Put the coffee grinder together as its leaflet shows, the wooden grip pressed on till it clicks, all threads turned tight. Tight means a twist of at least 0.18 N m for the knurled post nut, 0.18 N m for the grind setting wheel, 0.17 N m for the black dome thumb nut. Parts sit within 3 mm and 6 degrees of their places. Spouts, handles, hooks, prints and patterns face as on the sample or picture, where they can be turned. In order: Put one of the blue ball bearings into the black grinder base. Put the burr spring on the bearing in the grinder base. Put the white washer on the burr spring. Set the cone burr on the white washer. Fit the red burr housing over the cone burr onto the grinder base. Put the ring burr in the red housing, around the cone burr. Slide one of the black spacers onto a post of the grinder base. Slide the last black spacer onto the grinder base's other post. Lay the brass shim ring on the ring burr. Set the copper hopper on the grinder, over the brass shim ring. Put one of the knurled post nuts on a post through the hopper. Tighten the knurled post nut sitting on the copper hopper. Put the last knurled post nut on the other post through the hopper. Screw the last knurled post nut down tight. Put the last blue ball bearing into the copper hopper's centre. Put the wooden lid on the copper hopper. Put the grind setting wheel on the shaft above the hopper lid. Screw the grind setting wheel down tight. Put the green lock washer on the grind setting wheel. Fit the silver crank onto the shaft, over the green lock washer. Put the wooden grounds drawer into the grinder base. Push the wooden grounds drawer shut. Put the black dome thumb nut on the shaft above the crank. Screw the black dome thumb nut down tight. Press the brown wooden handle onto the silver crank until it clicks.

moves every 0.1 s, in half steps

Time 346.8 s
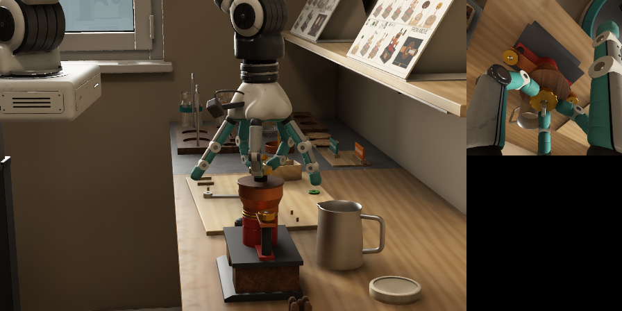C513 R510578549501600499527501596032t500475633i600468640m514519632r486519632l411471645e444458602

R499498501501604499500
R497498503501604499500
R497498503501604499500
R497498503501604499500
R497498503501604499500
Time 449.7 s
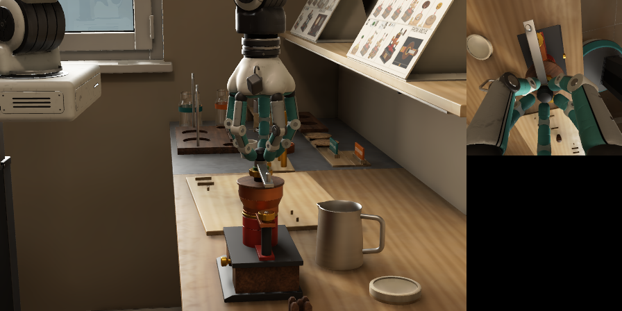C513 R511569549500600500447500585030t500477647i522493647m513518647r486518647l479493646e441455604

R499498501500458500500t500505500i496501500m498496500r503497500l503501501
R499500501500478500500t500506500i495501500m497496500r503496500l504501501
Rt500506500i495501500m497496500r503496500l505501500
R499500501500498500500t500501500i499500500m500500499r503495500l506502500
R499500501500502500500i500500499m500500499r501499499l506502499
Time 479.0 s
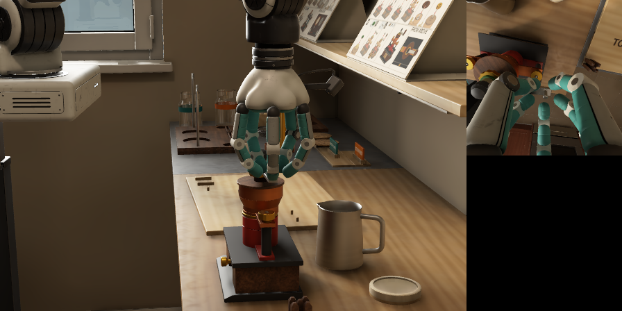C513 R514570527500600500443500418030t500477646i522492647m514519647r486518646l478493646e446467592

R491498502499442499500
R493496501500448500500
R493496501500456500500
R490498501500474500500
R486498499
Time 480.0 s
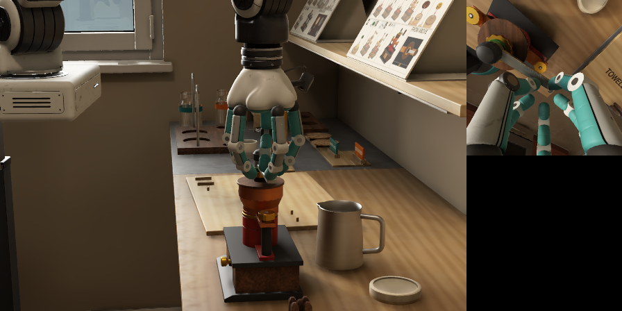C513 R510570526500600500482500402030t500477646i522492647m514519647r486518646l478493646e444465592

R510478505500464500500
R508468506499442501500
R504464510499422501500
R501476516500412500500
R496492522500408500500
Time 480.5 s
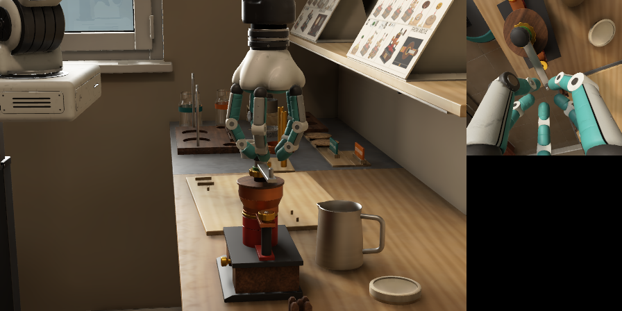C513 R512564528500600500541500409030t500477646i522492647m514519647r486518646l478493646e444463594

R496498528500404500500
R495496531500402500500
R497498530500402500500
R496498528500402500500
R496498528500402500500
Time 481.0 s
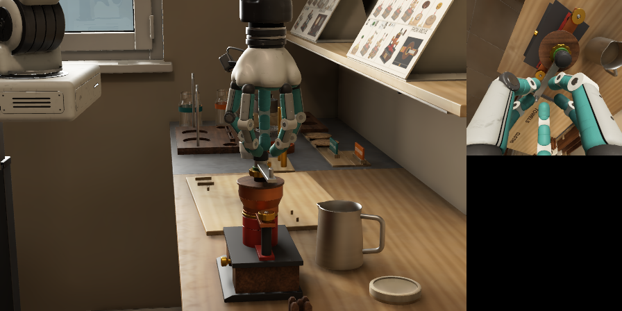C513 R512564536500600500598500478030t500477646i522492647m514519647r486518646l478493646e443459598

R496498528500402500500
R496496528500402500500
R494498529500402500500
R496498528500402500500
R496498528500402500500
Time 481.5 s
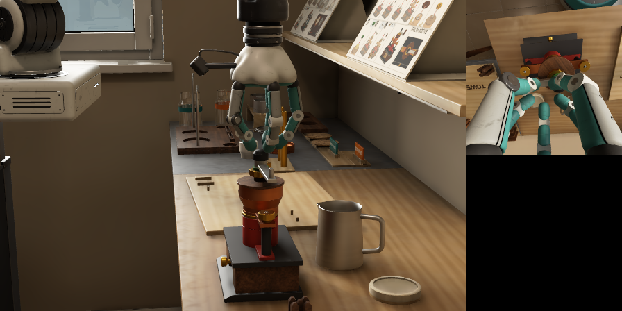C513 R511563543500600500575500566030t500477646i522492647m514519647r486518646l478493646e441456602

R496498528499402501500
R497498527500402500500
R496506520500402500500
R497512511500402500500
R497516505500402500500
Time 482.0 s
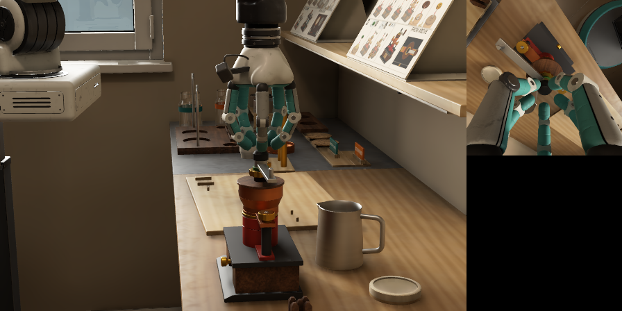C513 R511565549500600500491500600030t500477646i522492647m514519647r486518646l478493646e441454605

R499518501500408500500
R497516500500428500500
R497510500499452499500t500501500i498501500m499498500r501499500l501500500
R499504501499472499500t500504500i495502500m497495500r503497500l504501500
R499500501500486500500
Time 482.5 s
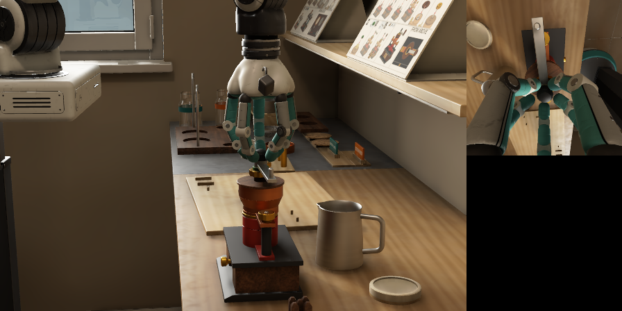C513 R511569549500600500437500578027t500479646i521493647m513517647r487517646l479493646e442455604

R499498501500494500500t500504500i495502500m496495499r503496500l504501500
R499498501t500504500i500500499m499499499r503496500l504501500
R499500501500504500500t500499500i500500499r500499500l504501500
R499500501500506500500l505502500
Rt500505498i493502497m495494497r504495497l504501497
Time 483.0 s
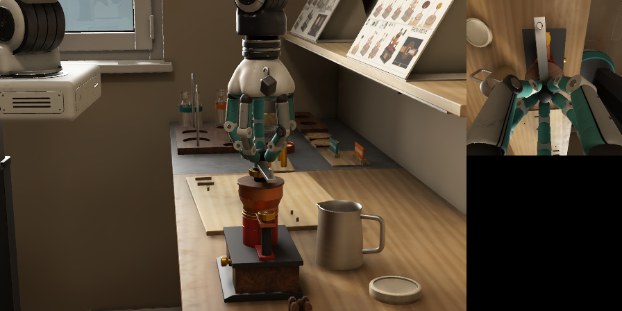C513 R511569549500600500437500577023t500480647i520494647m512516647r489515647l484495647e442455604

Rt500512495i484505492m490487492r510487492l513504492
Rt500517491i477507486m485480486r514481486l521507485
Rt500517490i476508485m485479484r515480485l522507485
R499498501500504500500r515481485
R499498501500524500500
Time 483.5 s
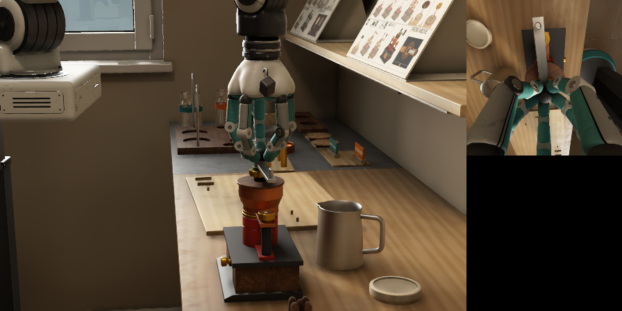C513 R511569549500600500440500580018t500483646i518495646m511514646r490513646l485495646e442455604

R496498501501548499500i477507485l521507486
R496498501501574499500m484480484
R497498503500594500500
R497498503500602500500
R497498503500604500500
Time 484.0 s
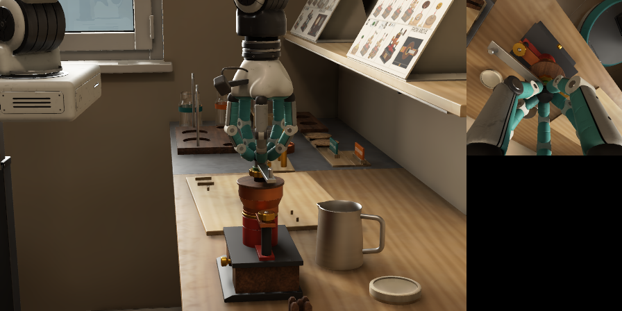C513 R511569549500600500515500599018t500483646i518494646m511514646r490512646l485495646e442455604

R497498503500604500500
R497498503500604500500
R496498504500604500500
R497498505501604499500
R497498505501604499500
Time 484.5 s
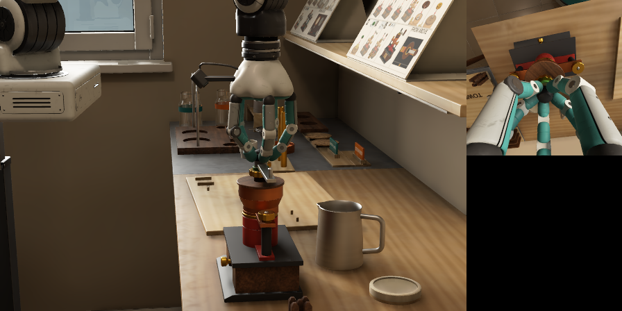C513 R511570549500600500591500542018t500483646i518495646m511514646r490512646l485495646e442455604

R497498505500604500500t500517490i477506486m485481485r516482485l520507487
R498498504500604500500
R500498506501604499500
R500498506501604499500
R500498506500604500500
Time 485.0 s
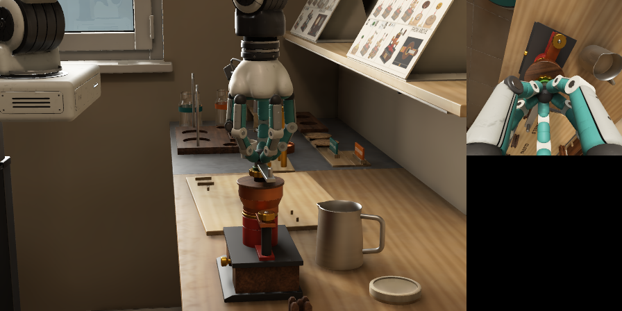C513 R510570548500600500585500447018t500483646i518494646m511514646r490513646l485495646e442455604

R500498506500604500500
R500498506501604499500
R501498504501596499500
R501498504500564500500
R501498504500538500500
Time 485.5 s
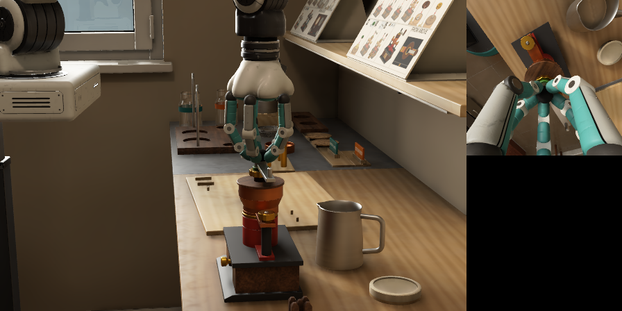C513 R510570549499600500522500402018t500483646i517494646m511514646r490513646l485495646e442455604

R501498504500538500500
R501498504500544497500
R501498504500546497500
R501498504500546500500
R503498503500546500500m484481484r517482484l520505487
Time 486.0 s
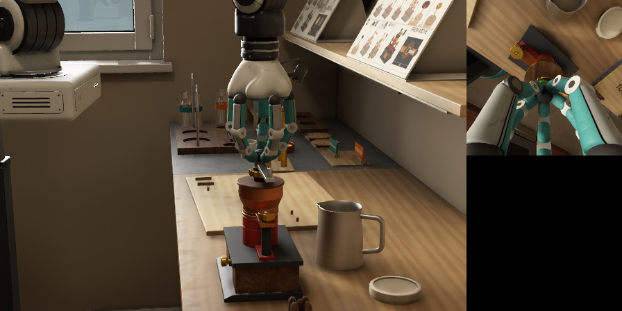C513 R510570549499600500480500402018t500483646i517494646m511514646r490513646l485496646e442455604

R503498503500546500500
R503498503500548500500
R503498503499548499500
R501498501500548497500
R501498501501544499500
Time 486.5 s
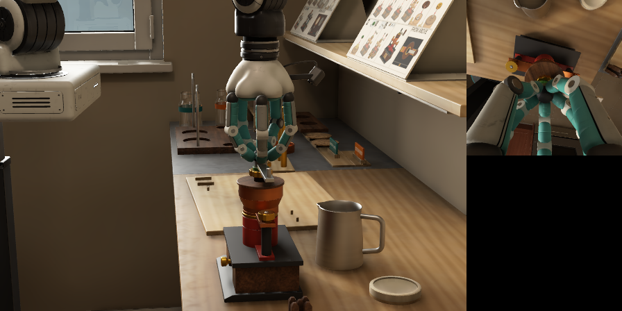C513 R510570549500600500439500421018t500483646i517493646m512514646r491514646l485496646e442455604

R501498501500534500500t499517490i478508486m482482484r515480484l520503488
R501498501499524499500
R501498501499512499500
R501498501500504500500i478509486m480482484r514480484l520502489
hold
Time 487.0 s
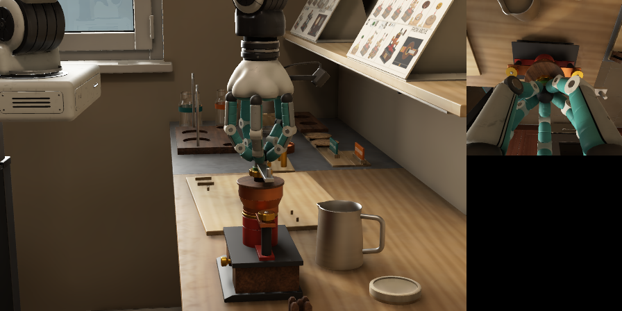C513 R510570549500600500428500431018t500483646i517494646m512514646r491514646l485496646e442455604

hold
R501498501500514500500
R501498501500526500500
R501498501500530497500
R501498501500530497500
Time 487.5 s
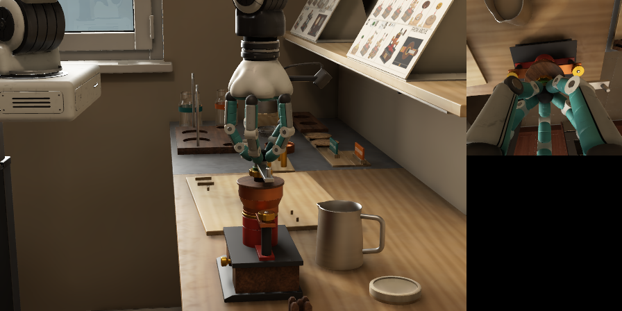C513 R510570549500600500417500445018t500483646i518494646m512514647r491514646l485496646e442455604

R500498500500520500500i478509486m480482483r514479484l520502488
hold
hold
R500498500499514499500i478510486r513479484l519501489
R501498501499528499500
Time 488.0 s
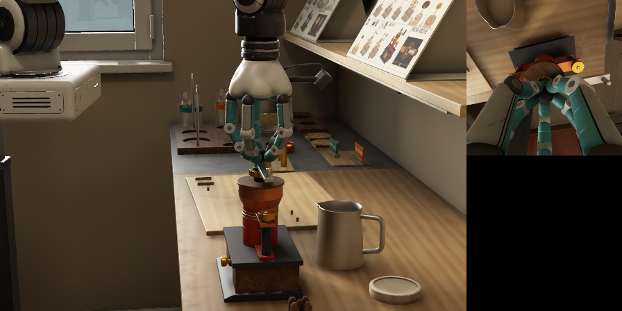C513 R510570549500600500410500456018t500483646i518494646m512514647r491513646l485496646e442455604

R501498501500532500500
R500498500501530499500
R500498500500520497500
Rm479483483
R500498500500502500500
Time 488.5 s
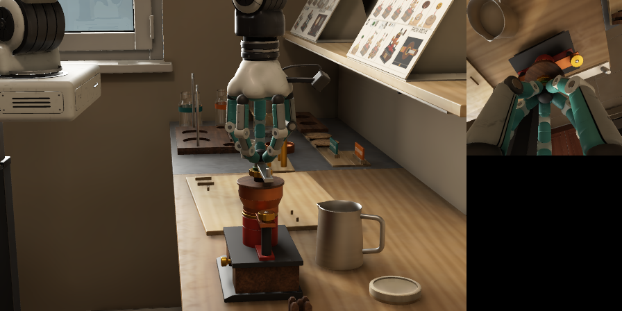C513 R510570549500600500404500472018t500483646i518494646m512514647r491513646l485496646e442455604

hold
hold
R500498500500514500500
R500498500500528500500
R500498500499532499500t499518489i479511486l519500489
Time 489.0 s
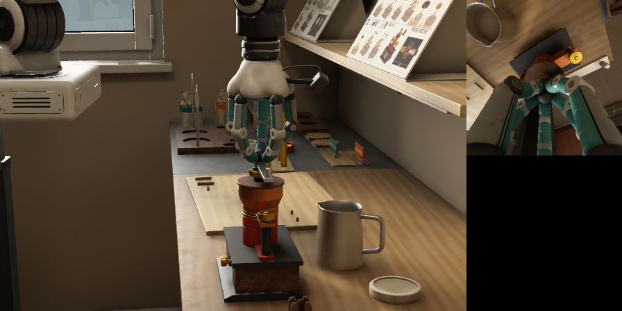C513 R510570549500600500401500485018t500483646i517493646m507517646r492514646l485496646e442455604

R500498500499530499500
R500498500500520500500i479513485m487478484r511477484l519498490
hold
Rt499518489i479514485m487478484r509476484
hold
Rt499514492i484511490m490483489r509483489l514500493
Rt500505498i494504497m496494497r503494497l505500498
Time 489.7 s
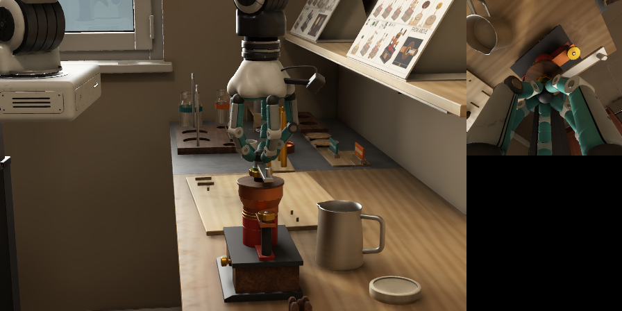C513 R510570549500600500400500496018t500483646i518493646m507517646r491514646l485496646e442455604

Rt500499500i500499500m500501500r501501500l500499500
Rr500501500l500499500
Rt500499499i501501499m500500499l500499499
Ri501501499m500500499r500500499l500499499
Rt500497500i503500500m501502499r499501499l498498499
Ri504499500m502502500r498502499l497498500
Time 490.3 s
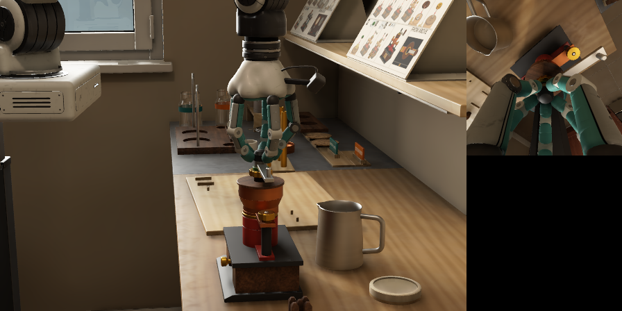C513 R511570549500600500400500496024t500480646i520492646m508519646r491517646l482496646e442455604

Ri502499500
Ri500501500m501500500
Rm501499500r498501500l498499500
Rt500499500m502499500
Ri500501500m503499500l499499500
Rr499500501l499499501
Rr499500501
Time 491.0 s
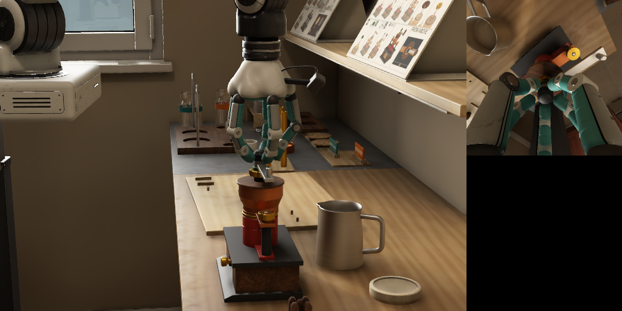C513 R511570549500600500400500496030t500477646i521493646m513519646r487519646l478494646e442455604

Rt500499500i501500500
R497498500499490499500m501500500r499500500
R497498500499480499500
R497498500500468500500
R497498500500460500500
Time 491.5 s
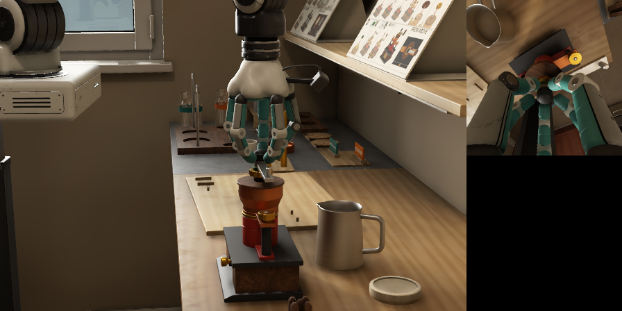C513 R511570549500600500403500478031t500477646i522493646m514519646r486519647l478493647e442455604

R497498500500466500500
R496498501500476500500t500501501i499500501m500499501r501498500l502500500
R497498503500486500500t500504501i496501501m498497501r503496500l505501500
R499498501t500505500m497496500r503496500l505501500
Rt500506500i494502500m496495500r503496500l506502500
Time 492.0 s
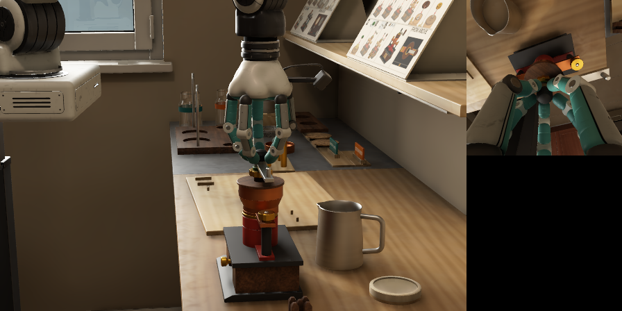C513 R510570549500600500407500462023t500481647i519494647m512516647r488516647l482494647e442455604

Rt500506500i494502500m497495500r503495500l506502500
Rt500502499i497501499m499498499r502498499l503501499
Rt500507495i489504493m493491493r507490493l511504493
Rt500513491i480506487m488484487r512483487l520506487
Rt500517489i476508483m485480484r515480483l524508483
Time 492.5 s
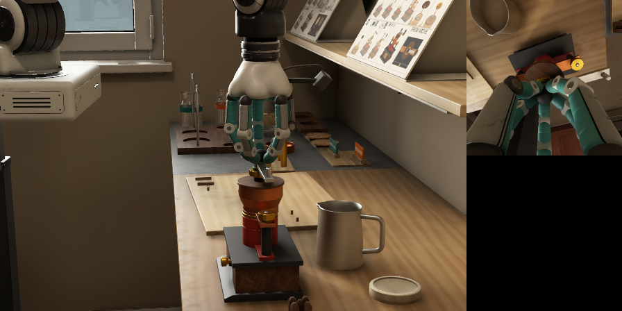C513 R510570549500600500407500463019t500483646i517494647m510514646r490514646l484494647e442455604

Rt500516490m486481485r514480484
Rt500516491i477508485r513481485
Rr513480485
Ri477507485l522508485
R499496501500506500500
R499496501500514500500
R499496501499522499500
R499496501499528499500
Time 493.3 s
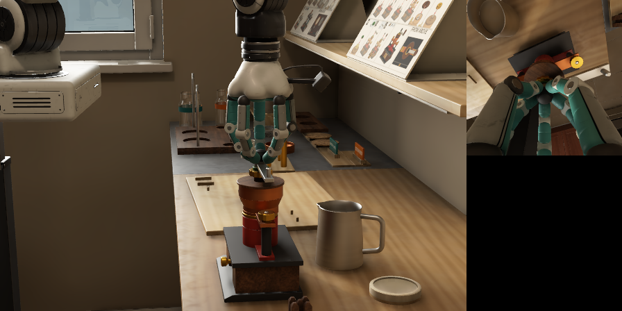C513 R510570549500600500404500472019t500483646i517494646m511514646r490514646l484496646e442455604

R497496500500530500500
R497496500500530500500
R497496500500524500500i478510485m482484486r511479486l523503485
R497496500500518500500
Ri479513485m481486486l524500485
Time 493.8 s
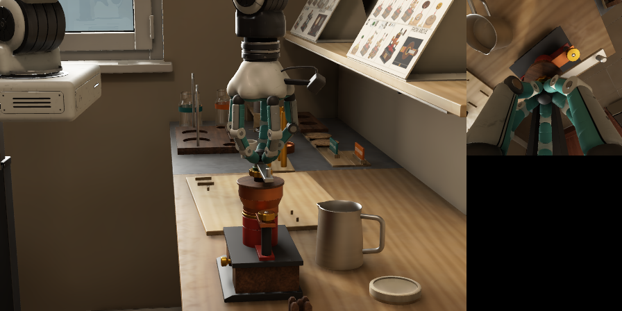C513 R510570549500600500400500495019t500483646i515492646m513512646r492515646l483498646e442455604

hold
Ri481514486m480487486r509478486l525499485
Rl526498485
hold
Ri481515486m479487486r508477486l526497485
hold
Ri481515485m479488486r508477485l526496484
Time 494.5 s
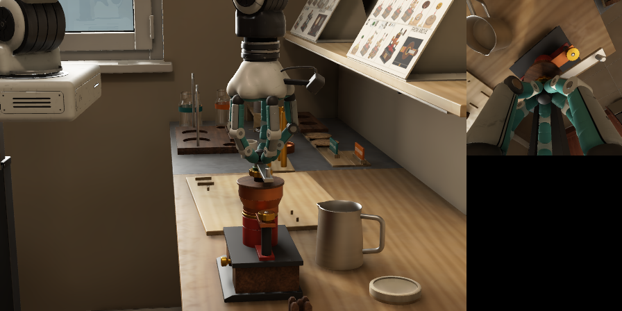C513 R510570549500600500400500495018t500483646i516493646m512512646r491514646l483497647e442455604

hold
hold
Rt500508496i490507494m490492494r505489494l514500493
Rt500501500i500499500m500499500r501500500l500501500
Rt500499500m501500500r500501500l500501500
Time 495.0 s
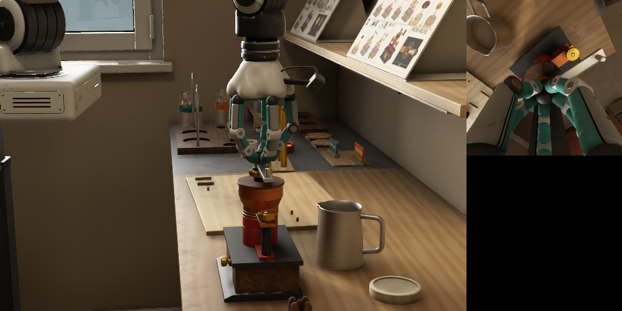C513 R510570549500600500400500495020t500482647i516493646m513512646r490515647l482496647e442455604

R497496500i501500500m500501500l500500499
Rt500500499m499501499r500500499l500499499
Rt500499499i501500499m500501499r499500499l500499499
Rt500497499i504499499m502504499r498503499l497498499
Rt500496500i503499500r498503500
Rt500498500m501502500l498499500
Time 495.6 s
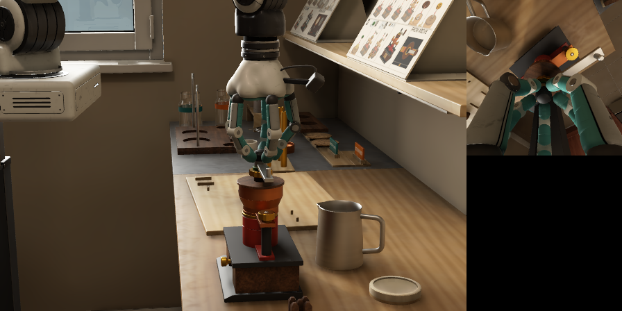C513 R510569549500600500400500496028t500478646i520492646m515516645r488518646l479495646e442455604

Ri502500501m500502501l498499501
Ri502501500m499502501
Rl500499500
Rt500499500l500499500
hold
Rr499500500
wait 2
R499500501
hold
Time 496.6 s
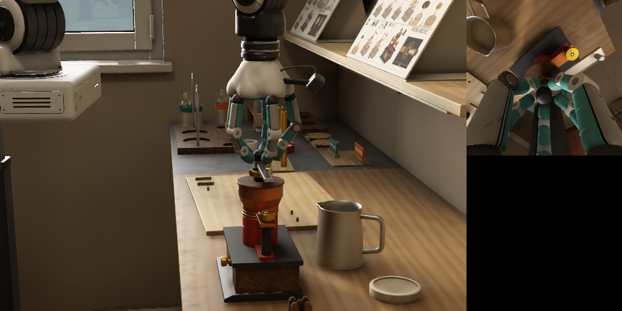C513 R510570549500600500400500496031t500476646i522493646m515518646r486519646l478493647e442455604

hold
hold
R499498501500492500500
R499498501500480500500
R499498501500468500500
R497498503500460500500
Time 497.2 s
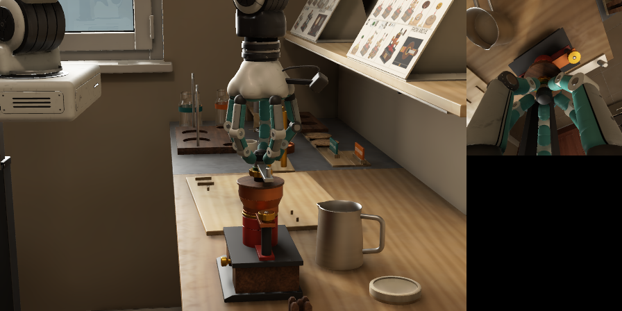C513 R510570549500600500402500482031t500476646i522493646m514519646r486519646l478493647e442455604

R497498503500464500500
R499498501500474500500i499501500m499500500r501499500l502500500
Rt500504500i496502500m497497500r503497500l505501500
R497498500501496499500
Rt500504501i496501500m497496500r503497500l505502500
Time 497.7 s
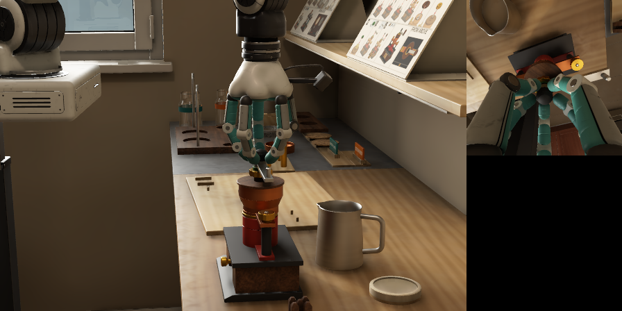C513 R510570549500600500407500462025t500479646i520494646m513517647r488517646l481494647e442455604

Rt500504501i496501500m497496500r503496500l505502500
Rt500504500i495501500m497496500r501498500l501500499
R499498501t500503498i496501498m497497498r502496498l505502497
Rt500509494i487504492m492489492r508489492l515505491
Rt500512493i483505489m489485489r511485489l519507489
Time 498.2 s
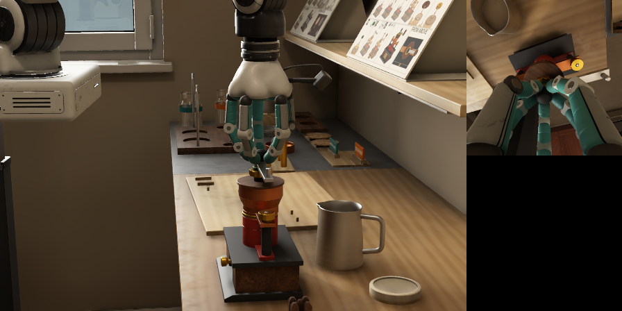C513 R510570549500600501407500462020t500482646i517495646m511514647r489515646l483494647e442455604

Rm490486490r510486490l518506490
hold
Ri485505491
Rr509486491
hold
R499496501499502499500
R499496501499508499500
R499496501500514500500
R499496501500520500500
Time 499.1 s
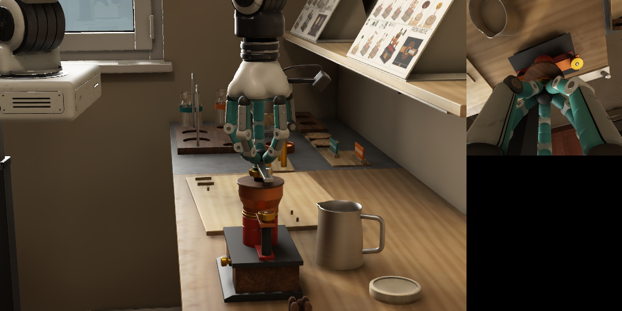C513 R510570549501600500405501468019t500483646i517495646m511514646r490515646l484495646e442455604

R499496501500526500500i483505490m488486489r509484490l518506489
R499496501500530500500t500513493i481506489m486485488r510482489l520506488
R499496501500530500500t500515491i479508486m484483485r510480486l522505486
R497496500500524500500t500516491i479510485m482483485r511479486l524504485
R499496501500518500500i480511486m482484485l524502485
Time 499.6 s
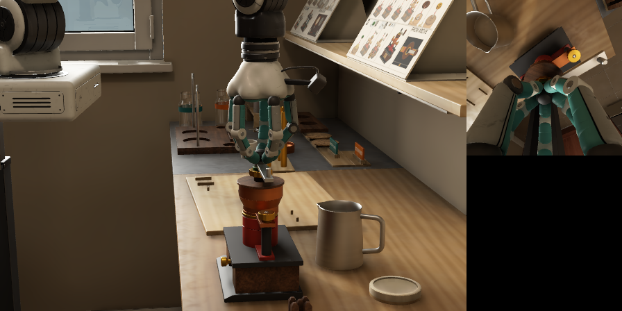C513 R510570549500600500400500492019t500483646i515492646m513512646r491515646l483498646e442455604

R499496501t500515491m481485485r510479486l525501485
hold
R499496501499502499500i481513486m480486485l525499485
hold
Ri481514486m479487485r509478485l526498485
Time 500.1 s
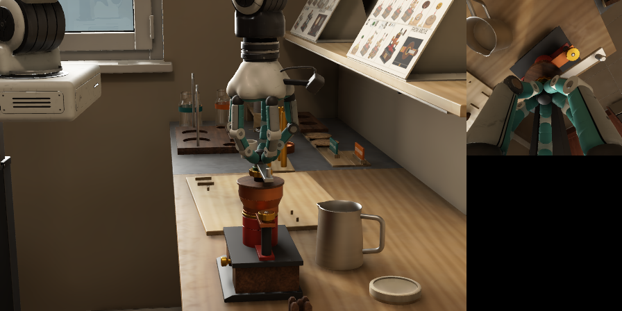C513 R510570549501600500400501496018t500483646i515493645m513512646r492515646l483498646e442455604

hold
Ri482514486m478487485r508477485l526497485
Rt500508496i490507494m490492494r505488494l513500494
Rt500501500i500499500m500499500r501500500l500501500
Rt500499500m501500500r500501500l499500500
Ri500500499m500501499
Rt500499499i500500499r500500499l500499499
Ri501500499m500501499r499500499l500499499
Rt500497500i503499500m501503500r498502500l498498500
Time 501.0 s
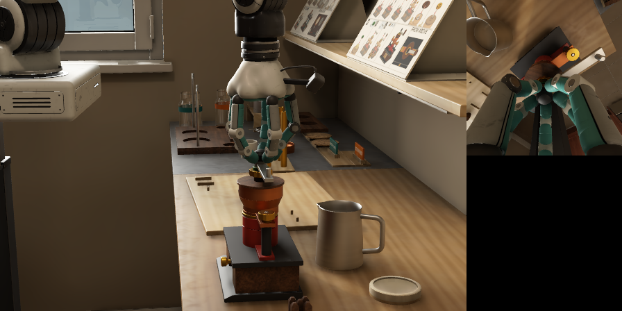C513 R511570549501600500400501497024t500481646i517492645m515514646r490518646l480497646e442455604

Rm501503500r498502500l497498500
Ri502500500m501502500r499501500l498499500
Rt500499500i502501500m499502500r498500500l498498500
Rt500499500i502501500m499502500l499497500
Ri502501501r498500500
Rt500499501m499502501
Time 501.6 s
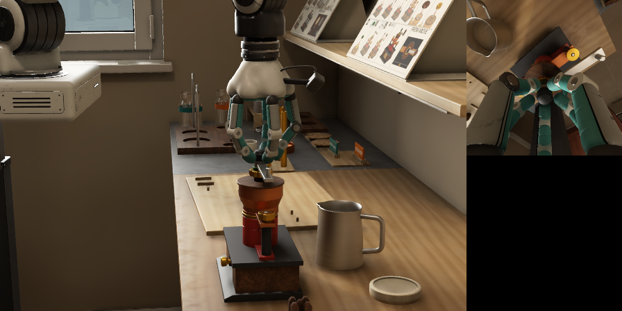C513 R511570549501600500400501497030t500477646i522492646m515518646r487519646l478493646e442455604

hold
hold
R497480500
R497462503t500498500i502500500m501501500r499501500l499499500
R497456511t500497500i503500500m501502500r498502500l498499500
R496462522500498500500
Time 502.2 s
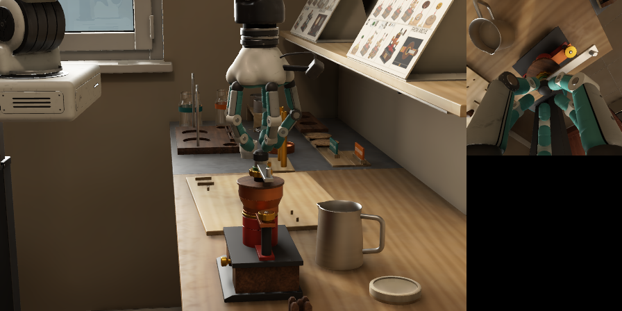C513 R510564550501600500400501497033t500475647i523492646m515520647r486520646l477493646e440453606

R496476547500494500500
R495490572500490500500
R495502596500484500500
R494510613501476501500
R493516621501472501500
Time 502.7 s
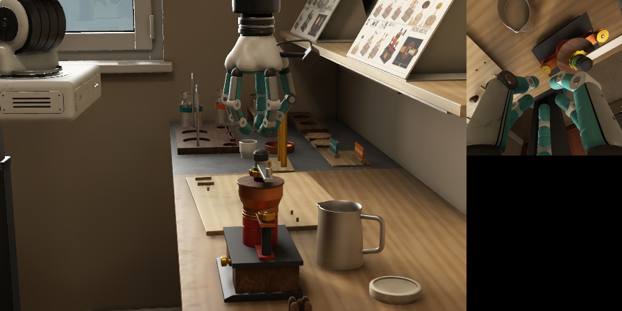C513 R509562571500600500401500484036t500474647i525492646m515521647r485521646l476492646e435446617

R492520620500470500500
R491524618500466500500
R492528617501464499500
R492530617503464500500
R494532616501464501500
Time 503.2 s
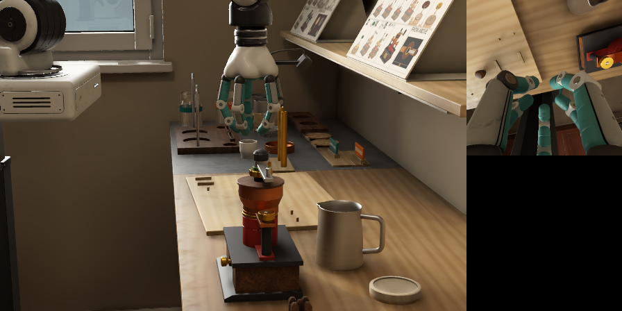C513 R508569604500600499412500453036t500474647i525492646m515521647r485521646l476492646e433442629

R494538616500464500500
R492542614501464499500
R492544611503466500500
R493546609503468500500
R493552603501470499500
